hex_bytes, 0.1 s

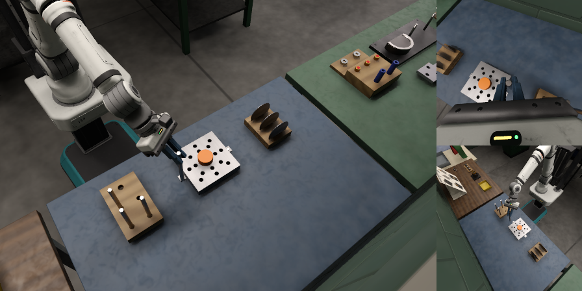R -88 756 439, 56 80 -23, -38 0 -93, 12. Base. Camera 960, 2 84 54, 100 -2 0

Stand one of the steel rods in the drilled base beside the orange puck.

8877228A18458027A0FFF800800800
